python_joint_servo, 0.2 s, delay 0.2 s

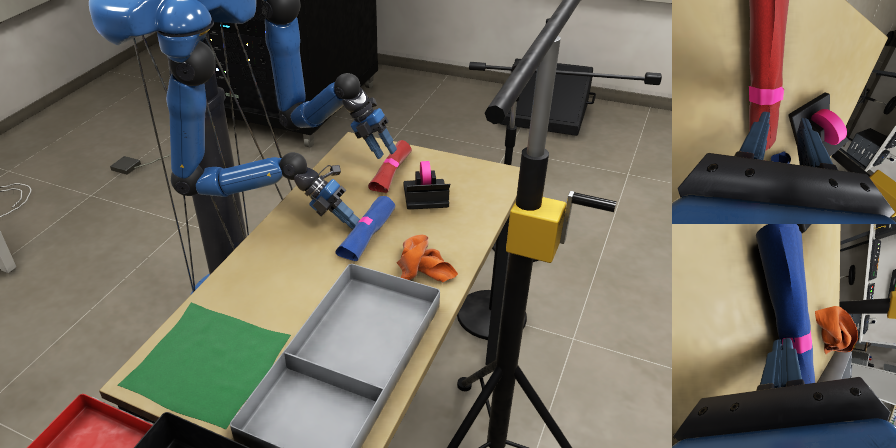R joints -17 -19 126 -16 -58 109, 477 -147 26, 79 0 -62, 62 0 79, 1. L joints -19 -5 137 -10 -101 -76, 450 130 89, 53 0 -85, 85 0 53, 40. Torso joints 655. Base. Camera 1190 -1476 1165, -40 69 -60, 89 46 -6
right.servo_j([-0.300, -0.329, 2.206, -0.277, -1.011, 1.909])
right.gripper.move(0.001)
left.servo_j([-0.329, -0.087, 2.389, -0.176, -1.770, -1.323])
left.gripper.move(0.040)
torso.move(0.655)
base.move(0.000, 0.000, 0.000)

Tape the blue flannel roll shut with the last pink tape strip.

right.servo_j([-0.282, -0.288, 2.207, -0.244, -1.077, 1.871])
right.gripper.move(0.000)
